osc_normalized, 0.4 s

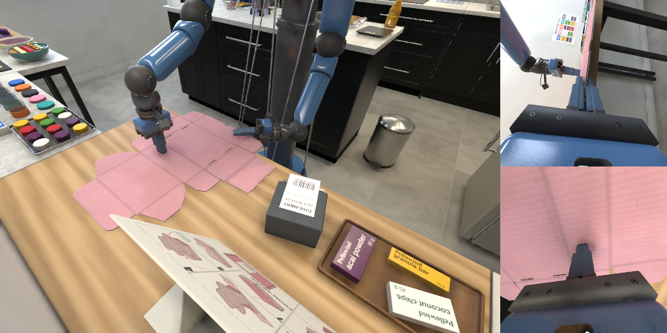R 589 -51 815, 0 1 -100, 100 0 0, 0. L 360 70 801, 70 -72 0, 0 0 -100, 7. Base. Camera 890 534 1293, -59 -44 -68, -62 79 2

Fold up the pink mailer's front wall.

[0.001, 0.000, -0.026, 0.000, 0.000, 0.000, 1.00, -0.043, -0.004, 0.118, -0.004, 0.202, 0.007, 1.00, 0.000, 0.000, 0.000]
